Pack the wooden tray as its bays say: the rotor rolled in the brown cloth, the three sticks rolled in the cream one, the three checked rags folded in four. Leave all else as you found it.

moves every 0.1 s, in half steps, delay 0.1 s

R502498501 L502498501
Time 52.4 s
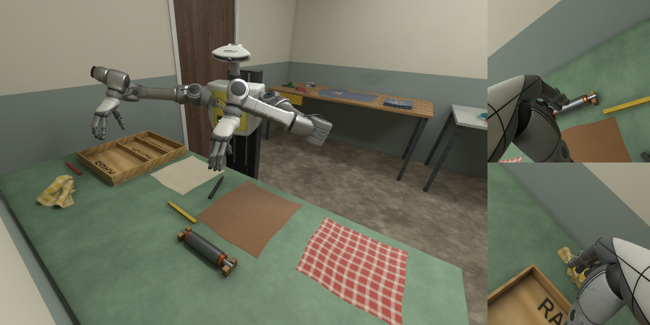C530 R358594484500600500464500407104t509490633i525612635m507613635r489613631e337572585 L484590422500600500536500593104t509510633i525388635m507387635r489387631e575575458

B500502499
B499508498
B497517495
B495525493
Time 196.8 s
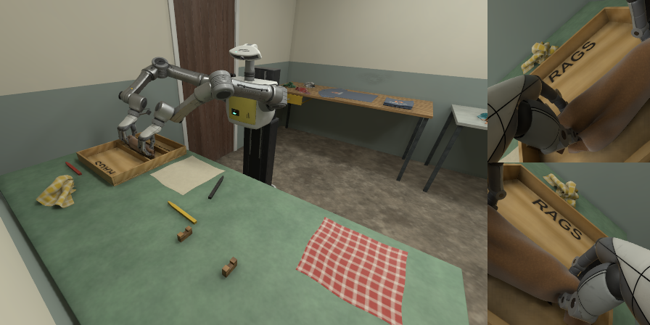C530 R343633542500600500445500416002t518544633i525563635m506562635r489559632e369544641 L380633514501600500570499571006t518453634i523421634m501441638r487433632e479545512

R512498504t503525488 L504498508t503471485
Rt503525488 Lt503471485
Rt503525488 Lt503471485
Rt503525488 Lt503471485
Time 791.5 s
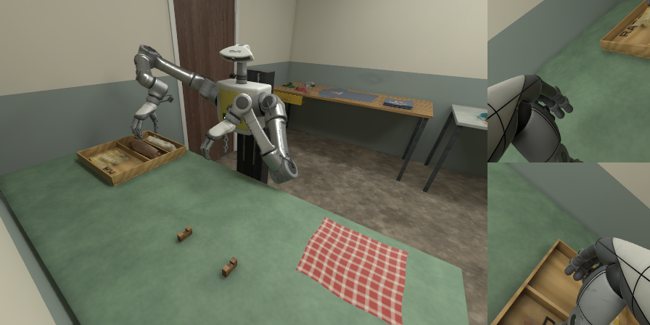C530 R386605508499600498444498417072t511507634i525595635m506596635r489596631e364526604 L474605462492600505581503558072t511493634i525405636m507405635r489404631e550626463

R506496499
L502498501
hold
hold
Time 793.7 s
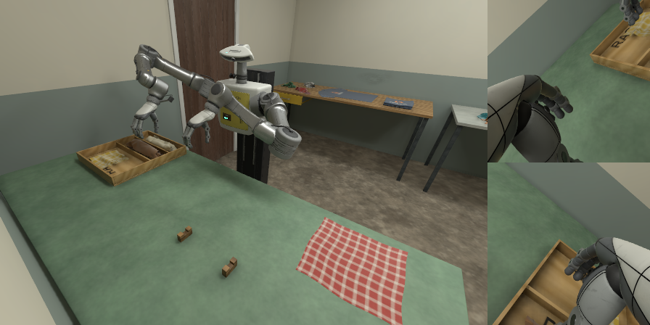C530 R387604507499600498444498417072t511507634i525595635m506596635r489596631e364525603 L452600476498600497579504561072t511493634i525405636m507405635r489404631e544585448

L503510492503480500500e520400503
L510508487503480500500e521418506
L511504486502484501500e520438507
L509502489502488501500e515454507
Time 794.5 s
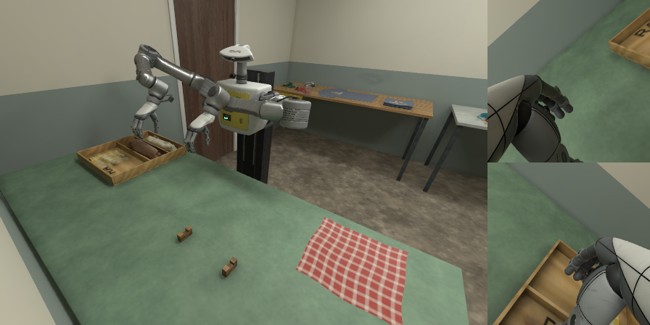C530 R387604507499600498444498417072t511507634i525595635m506596635r489596631e364525604 L454603473499600499567502575072t511493634i525405636m507405635r489404631e551556449

hold
R526498502500498500500
R550496503502496501500
R563494503
R563496503500496500500
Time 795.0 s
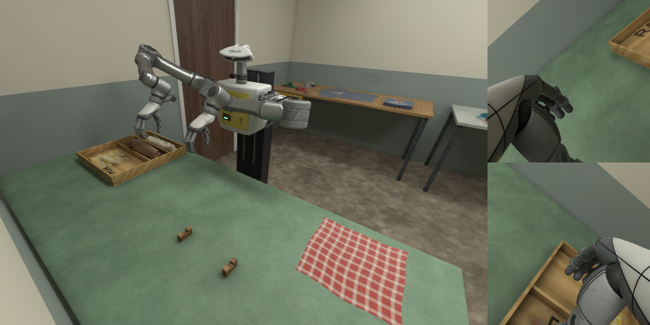C530 R392604507499600498445498416072t511507634i525595635m506596635r489596631e365524601 L454603473499600499567502575072t511493634i525405636m507405635r489404631e551556449

R562496505500496500500
R556496506e517482465
R536496502502498501500
R514498501
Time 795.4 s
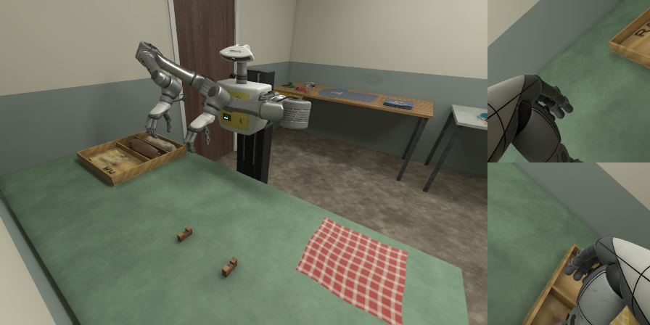C530 R404603508499600498447497415072t511507634i525595635m506596635r489596631e368520595 L454603473499600499567502575072t511493634i525405636m507405635r489404631e551556449

hold
hold
hold
hold
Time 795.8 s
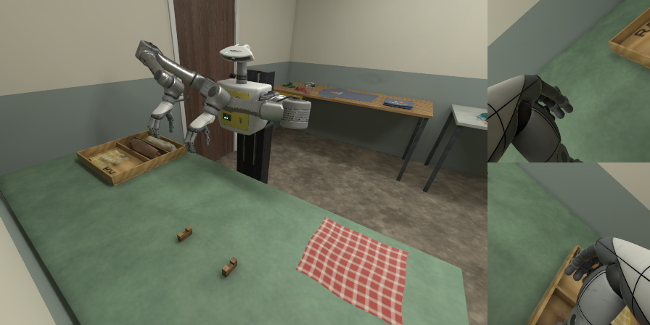C530 R406603508498600499448498415072t511507634i525595635m506596635r489596631e369520593 L454603473499600499567502575072t511493634i525405636m507405635r489404631e551556449

B500501500
B500505500
B500511500
B500517500
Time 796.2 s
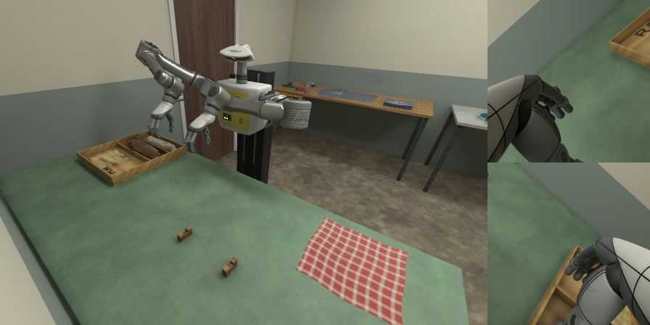C530 R406603508498600498448498415072t511507634i525595635m506596635r489596631e370520593 L454603472499600499567502575072t511493634i525405636m507405635r489404631e551556449

R506498499500500500500 B499522501
B499528501
B499534501
B499539501
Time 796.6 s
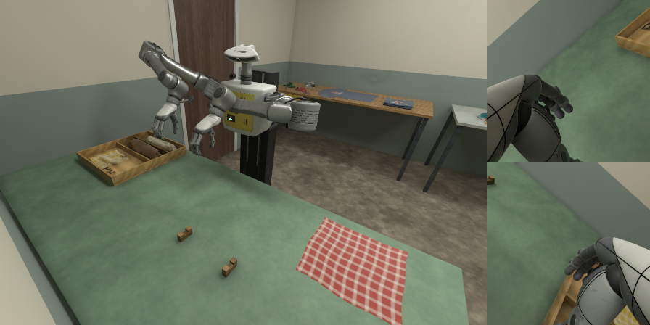C530 R414603502499600498448498415072t511507634i525595635m506596635r489596631e377520588 L462603467499600499566502575072t511493634i525405636m507405635r489404631e559556444

B499544501
B499548501
B499553501
B498557501
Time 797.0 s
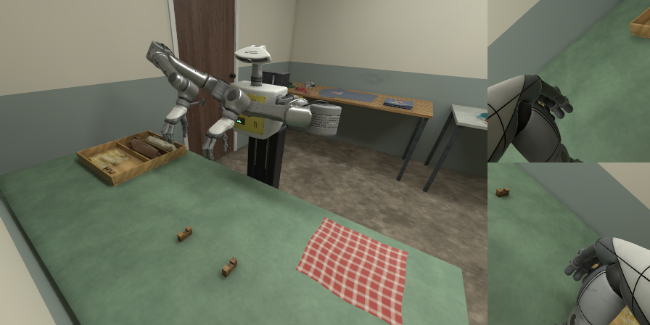C530 R429603492499600498448498415072t511507634i525595635m506596635r489596631e392520577 L477603456499600499566502575072t511493634i525405636m507405635r489404631e574556433

B498561502
B498564502
B498567502
B498570502
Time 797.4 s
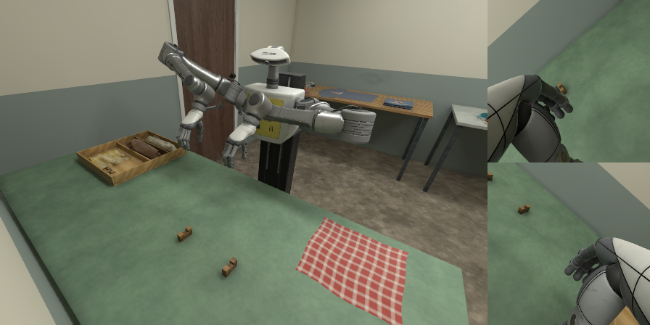C530 R451603477499600498449498414072t511507634i525595635m506596635r489596631e413520561 L499603441499600499566502575072t511493634i525405636m507405635r489404631e596556419

B498571502
B498573501
B498575501
B498576502
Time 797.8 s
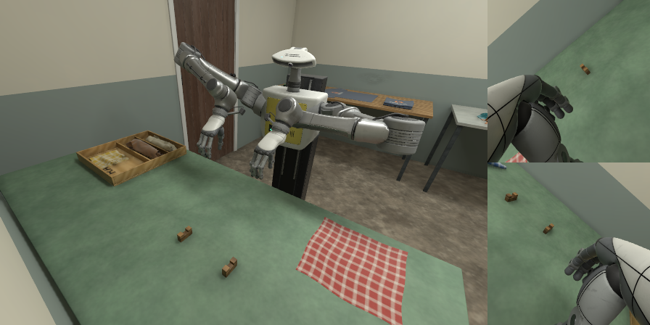C530 R476603459499600498449498414072t511507634i525595635m506596635r489596631e438520544 L525603424499600499565502576072t511493634i525405636m507405635r489404631e622556402

B498576502
B498575502
B498575502
B498574502
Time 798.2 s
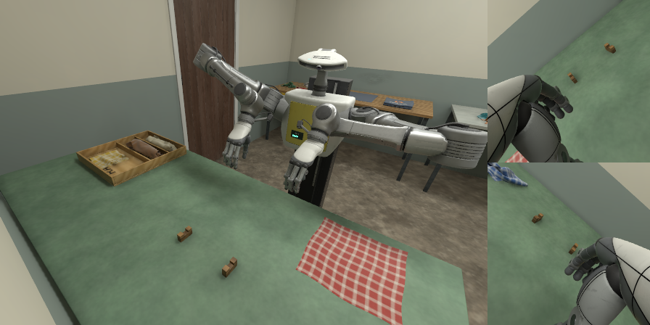C530 R504603440499600498449498414072t511507634i525595635m506596635r489596631e465520525 L553603405499600499565502576072t511493634i525405636m507405635r489404631e650556384

B498572502
B498570502
B498568502
B499565501
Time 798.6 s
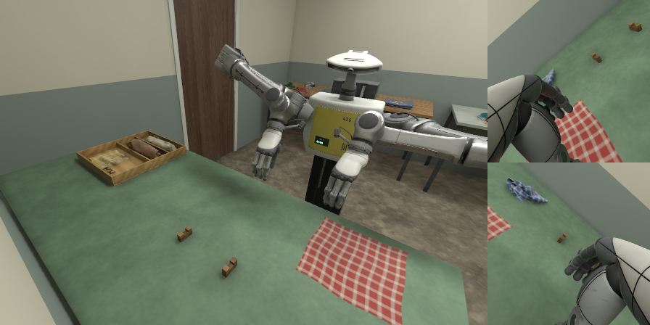C530 R530603422499600498450498413072t511507634i525595635m506596635r489596631e491520507 L579603388499600499565502576072t511493634i525405636m507405635r489404631e676556367

B499562501
B498558501
B498554502
B499550502
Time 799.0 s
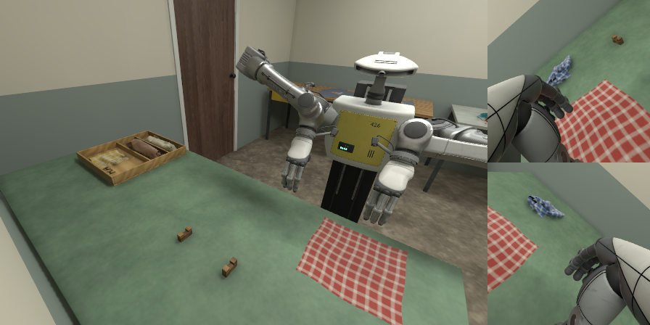C530 R553603407499600499450498413072t511507634i525595635m506596635r489596631e513520491 L602603373499600499564502577072t511493634i525405636m507405635r489404631e699556352

B499545501
B499541501
B499536501
B499530501
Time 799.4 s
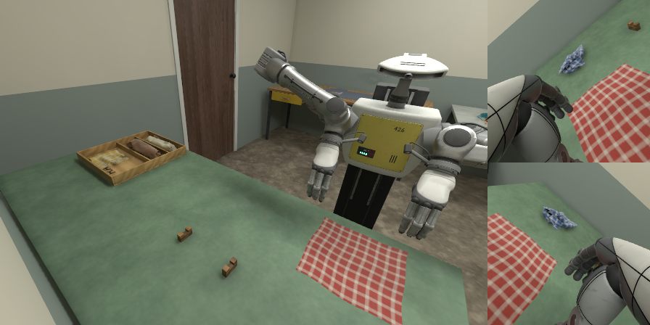C530 R570603396498600499451498413072t511507634i525595635m506596635r489596631e530520480 L619603362499600499564502577072t511493634i525405636m507405635r489404631e716556342

B499525500
B500519500
B500513500
B500507500
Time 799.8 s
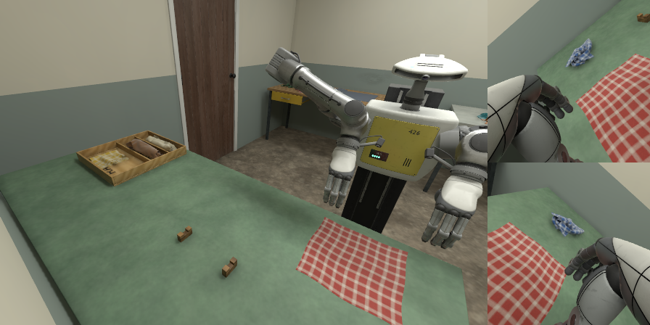C530 R579603389498600498451498413072t511507634i525595635m506596635r489596631e539520474 L629603356499600499564502577072t511493634i525405636m507405635r489404631e726556336

hold
hold
hold
hold
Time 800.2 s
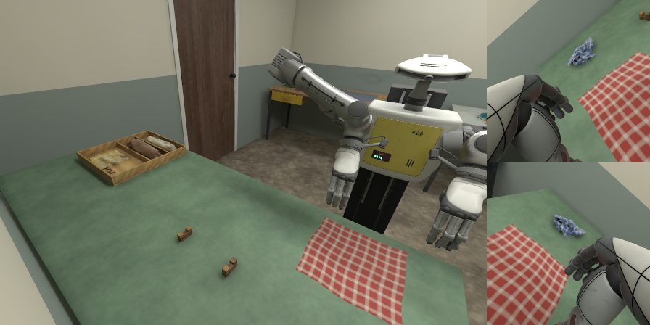C530 R581603389499600498451498413072t511507634i525595635m506596635r489596631e541520473 L630603355499600499564502577072t511493634i525405636m507405635r489404631e727556335

hold
R486532489500502500500t500502500i500498500m500497500r500498500 L479532491t500498500i500501500m500502500r500502500
R471564478500504500500t500507500i500496500m500498500r500495500 L458564483500498500500t500495500m500501500r500505500
R464578472500506500500t500503500i500498500r500499500 L449578478t501485500i499506500m500504500
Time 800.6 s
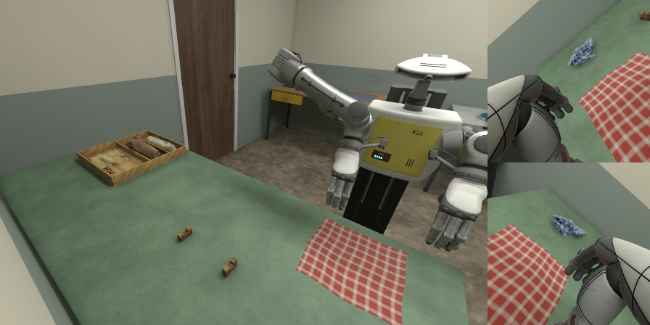C530 R580605388498600498450498413072t511507634i525595635m506595635r489595631e540521471 L628605354499600498564502577072t511493634i525405636m507405635r489405631e726558334

R467572474499506502500t501504500i500496500m500497500r500497500 L453574479499498502500t500497500i500501500m500503500r500502500
R475564480499506502500t501503500i500495500m500495500r500495500 L464566485t500499500i500503500m500505500r500503500
R482560484499506502500t501505500i500495500e498532463 L469560488499498502500t500501500i500504500m500505500r500505500e471544498
R484556485499506502500i500496500m500495500r500496500e500516474 L473558489t500498500i500504500m500505500e474540500
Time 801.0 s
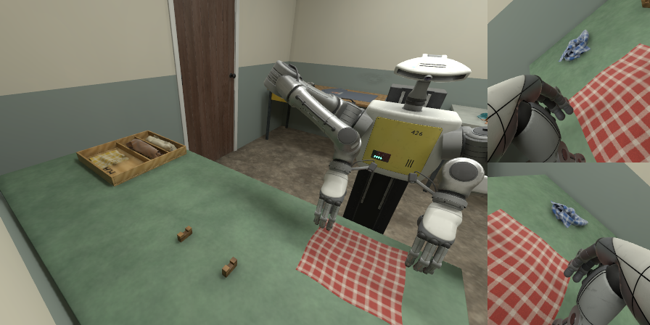C530 R572622382498600499447498415061t512512634i525589635m506591635r489590631e538530464 L618621349499600499563501578061t513486634i525408636m506409635r489409631e717571332

R488552486t500505500i500497500m500499500e497536468 L477556490i500504500e480540500
R490550487499502502500t501513499i499492500m500497500e492542471 L483550492t500494499i500503499
R492546491t500499500i500500501 L486544495t501488499i500506499m500503499
R496536495i500502500 L493536500t499500500i500501500m500501500
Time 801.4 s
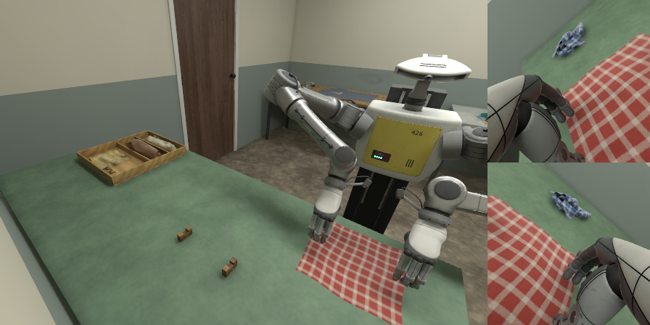C530 R569633378498600499444498417049t514520633i525583635m506587635r489587631e537537457 L613633347500600499562501578053t513483634i525414636m506414636r489414631e712578333

R500524497 L498526499t499505500m500499500
R502518501 L502520501i500498500
R500516503 L500516503i500499500
R500512503 L500512503
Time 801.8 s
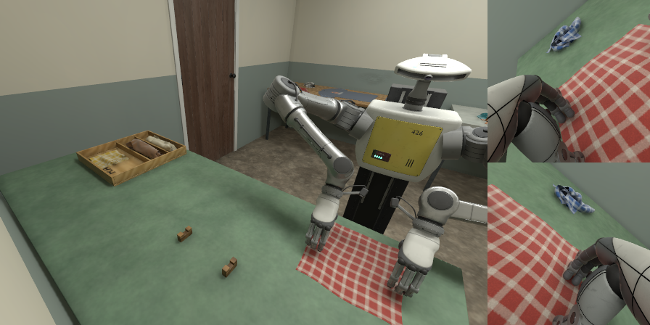C530 R569640377498600499444498417053t513516634i525585635m506585635r489587631e537541455 L612640346499600498562502578052t513483634i525415635m506414635r489414631e711583333

R502506501 L500506500
Lt500500501
Rt500500501
Rt500500501
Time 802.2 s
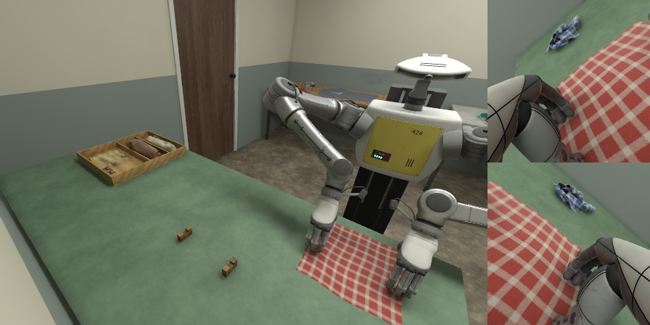C530 R569641378498600499444498417053t513516633i525585635m506585635r489587631e537542454 L612641346499600499562502578054t513484634i525414635m506414635r489414631e711584333

hold
Rt500502500i500498500m500499500r500498500 L502504501t500498500i500502500m500502500r500502500
Rt500503500i500499500m500500501r500495500 Lt500495500m500501500r500505500
Rt501512499i500494500m500497500r500494500 Lt501484498i500508499m500504499r500506500
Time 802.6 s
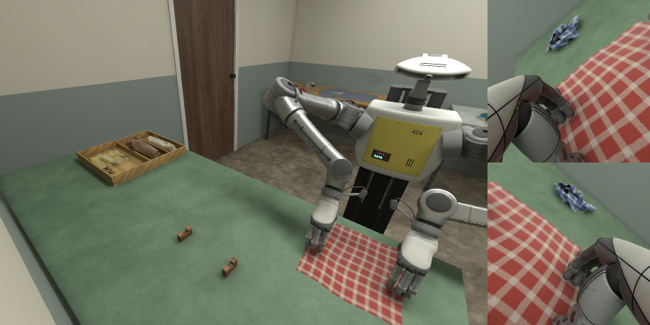C530 R569641378498600499444498417052t513516634i525585635m506585635r489585631e537542454 L612641346499600499562501578052t513484634i525415635m506415635r489415631e711584333

Rt502523496i499488498m500494499 Lt502473495i499514498m500507499
R500506500t502527494i499486497m500492498r500497500 Lt502474494i499513498m500508499r500504500
Rt499493501i500504501m500500501r500502500 Lt498511501i500494501m500499501r500498500
Rt497482503i501510502m500503501 Li501488502m500495502
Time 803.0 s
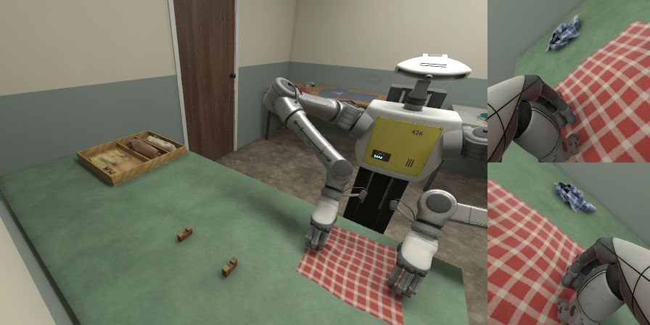C530 R569642377498600499444498417021t517538630i524572633m506578634r489580631e537542454 L612642346499600499562502578018t517459630i524429634m506422634r489421631e711584333

Ri501513502m500505502 Lt497518503i501486502m500494502
Rt498488502 Lt498509501i501491501m500495501
Rt498489501i500501500m500501500 Lt498509501r500499500
Rt499495501i500498500m500498500r500498500 Lt499505501i501500500m500500501r500502500
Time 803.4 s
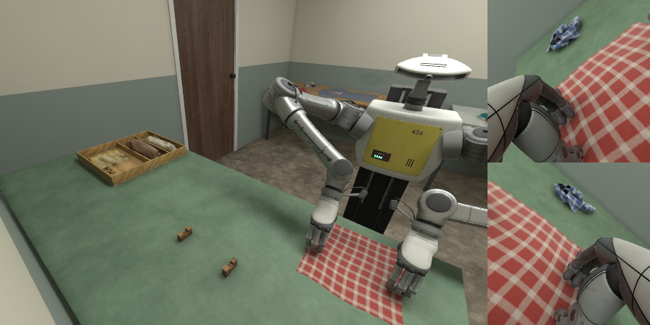C530 R569641377498600498444497417044t514523633i525585635m506583636r489583631e537542454 L612641346499600498562502578043t514475633i525415636m506418635r489418631e711584333

Rt500499501i500495500m500496500r500497500 Lt499502501i500501500m500501500r500504500
Rt500502501i500498500m500499500r500496500 Lt500494499i499506499m500502499r500505500
Rt501512498i499493499m500497499r500496500 Lt501485497i499510498m500504498
Rt502521495i499489498m500494498r500496500 Lt501481496i499512498m500506499
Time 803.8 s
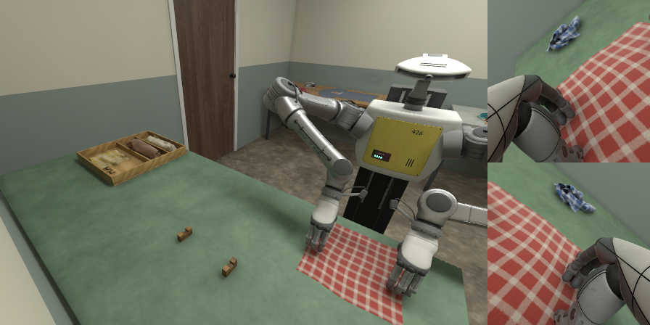C530 R569641377498600499444498417041t514524634i525581635m506580635r489579631e537542454 L612641346499600498562502578039t515474633i525419635m506419635r489422631e711584333

Rt500499500i500499500m500498500r500499500 Lt501482495i499511498m500506499r500502500
Rt499493502i501500501m500498501 Lt501484495i499511498m500507499r500504500
Rt499497502i501500501m500500501r500497500 Lt497517505i501496502m500500502r500501500
Rt500507499i500495499m500498499r500496500 Lt496521506i501492503r500499500
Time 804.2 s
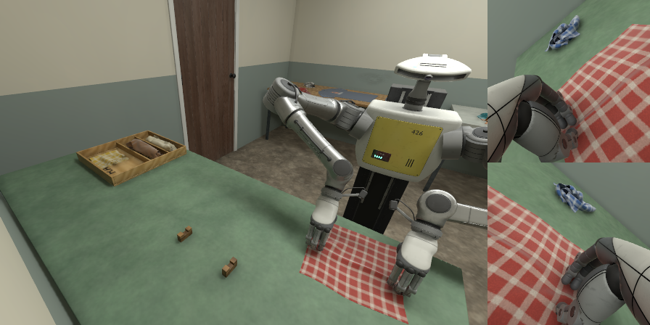C530 R569641377498600498444497417028t516531633i525575635m506576635r489577631e537542454 L612642346499600498562502578006t519452628i524432633m506427633r489425631e711585333

Rt500509498i499494499m500497499r500495500 Lm500496502
Rt500504499i500497499r500496500 Lt498510501i501495501m500497501
Rt499499501i500500501 Lt498509501m500497501
Rt499495502i500502501m500500501 Lt498509501i501495500
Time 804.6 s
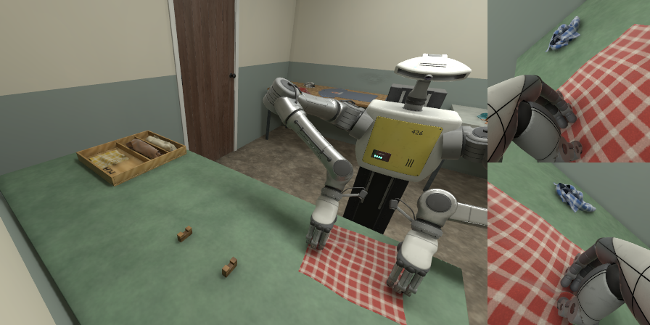C530 R569642377498600498444497417017t517538632i524570634m506574634r489571631e537542454 L612641346499600498562502578029t515470633i525426635m506425635r489423631e711584333

Rt499497501i500501500r500499500 Lt499503501i500501500m500501500r500502500
Rt499498501i501500500m500499500r500498500 Lt500498500i499504499r500505500
Rt499497501m500499500 Lt501488498i499510498m500504499r500506500
Rt499496501i500500501 Lt502479494i499513497m500506498
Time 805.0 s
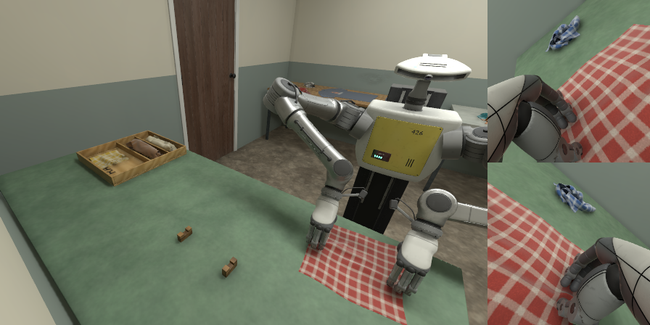C530 R569641377497600498444497417018t517538632i525571634m506573635r489569631e537542454 L612641346499600499562502578029t515471633i525427635m506426635r489427631e711584333

Rt499498501 Lt502476492i499513497m500508498r500503500
Rt500505499i499496499m500497500r500499500 Lt501481493i499511497m500507498r500503500
Rt501514496i499491498m500495499 Lt499491497m500506499r500504500
Rt501514495i499491497m500494498r500499500 Lt499495499i499506499m500503500r500504500
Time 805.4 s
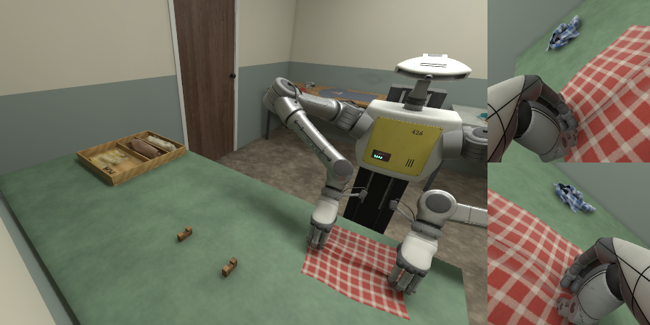C530 R569641377498600498444497417013t517540632i524568634m506571635r489568631e537542454 L612642346499600498562502578000t519451629i524437633m506435633r489432631e711584333

Rt500507498i500495499m500496500r500498500 Lt498500501i500504500m500500501r500504500
Rt499503499i500497499m500498500r500497500 Lt498501501m500500501r500504500
Rt500510496i499493498m500496499 Lt499500501r500504500
Rt500513495i499491497m500495499r500498500 Lt499497500i499505499m500502500
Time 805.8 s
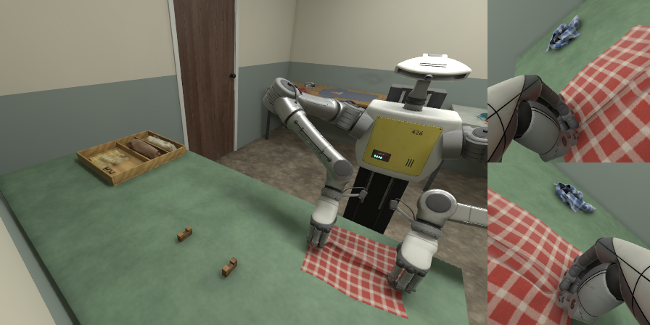C530 R569642377497600498444497417001t518548630i524563633m506566634r489565631e537542454 L612642346499600498562502578000t518453630i524438634m506436633r489437631e711584333

Rt501515493i499489496 Lt500488495i499510497m500505499r500502500
Rt501516493i499488496m500495499r500498500 Lt501483492i498513495m500506498
Rt501517492i498487496m500495498 Lt501482491i498514494m500506498r500502500
Rt501517492m500495498r500498500 Lt501482491
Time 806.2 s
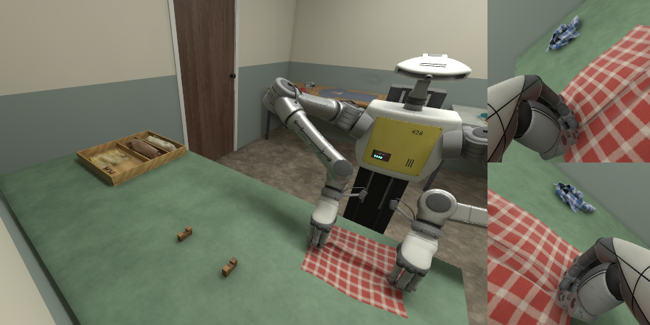C530 R569642377497600498444497417000t519549630i524563634m506563634r489563631e537542454 L612642346499600498562502578000t519452631i524438634m507441633r489440631e712584333

Rt501518492i498486495m500494498r499498500 Lt501481491i498515494m500504499r500502500
Rt501519492 Lt501481491
Rt501519491i499485495r500498500 Lt501481491
Rt501519491m499494498 Lt501481491i498516494m499504499r500501500
Rt501520490i498484494m499493497 Lt501481491
Rt502520490r500499500 Lt501481491r500501500
Rt502520490m500493497r500499500 Lt502480490i497517493m500504498r500501500
Rt502520490 Lt502480490
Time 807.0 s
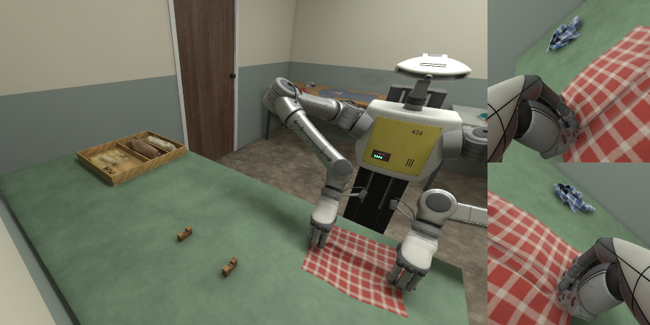C530 R569641377497600498444497417000t519549631i526562635m506562634r489560631e537542454 L612641346499600498562502578000t519451631i525438635m506442633r489442631e711584333

Rt502520490 Lt502480490m500504498r500501500
Rt502521490 Lt502480490
Rt502521490 Lt502480490
Rt502521490i497484494r500499500 Lt502480490
R502498501t502521490m500493497 L502496501t502480490
R502492501t502521490 L502490501t502480490
